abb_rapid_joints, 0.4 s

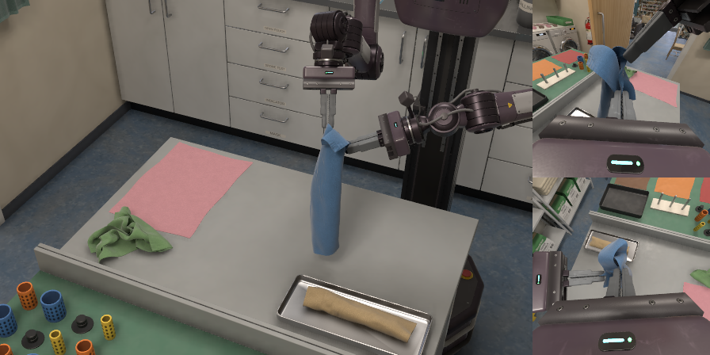R joints 17 -8 -7 116 19 -99 -33, 569 -140 1221, 54 22 -81, 38 -93 0, 3. L joints 38 30 -53 95 -31 -5 46, 557 -85 1163, 39 -86 -34, -91 -42 0, 2. Torso joints 944. Base. Camera 1772 272 2069, -71 -33 -62, -41 91 -1
T_ROB_R: MoveAbsJ [16.8,-8.3,-6.5,115.6,19.1,-99.0,-33.3], vmax, fine, tool0;
T_ROB_R: g_MoveTo 3.1;
T_ROB_L: MoveAbsJ [37.7,30.1,-53.5,95.0,-30.7,-4.8,46.1], vmax, fine, tool0;
T_ROB_L: g_MoveTo 1.8;
Set_torso [944.3];
Set_base [0.0,0.0,0.0];

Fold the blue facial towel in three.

T_ROB_R: MoveAbsJ [16.8,-8.2,-6.6,115.7,19.1,-98.8,-33.2], vmax, fine, tool0;
T_ROB_R: g_MoveTo 28.7;
T_ROB_L: MoveAbsJ [37.7,30.2,-53.5,95.0,-30.8,-4.8,46.1], vmax, fine, tool0;
T_ROB_L: g_MoveTo 0.0;
Set_base [0.1,0.0,0.0];
